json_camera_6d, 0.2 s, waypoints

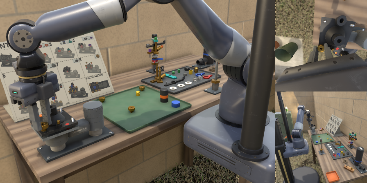R -246 81 687, 4 92 38, 48 -35 81, 23. Base. Camera 443, -4 -93 -37
{"arm": {"position": [-0.246, 0.081, 0.687], "rotation": [-0.878, -0.154, 0.454, 0.478, -0.351, 0.805], "gripper": 0.023}, "base": [0.000, 0.000, 0.000]}

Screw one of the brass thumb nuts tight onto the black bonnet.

{"arm": {"position": [-0.244, 0.081, 0.688], "rotation": [-0.558, -0.297, 0.775, 0.829, -0.246, 0.503], "gripper": 0.013}, "base": [0.000, 0.000, 0.000]}
